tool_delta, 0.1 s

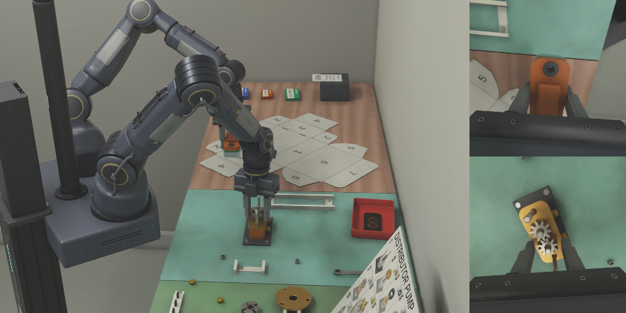R 31 986 1619, 0 100 0, 92 0 -39, 43. L -32 913 1900, 0 100 0, -100 0 10, 48. Base. Camera 1911, -1 45 89, 100 3 0

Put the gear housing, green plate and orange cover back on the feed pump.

R500500477500500500500 L526492497500500500490 B500500500
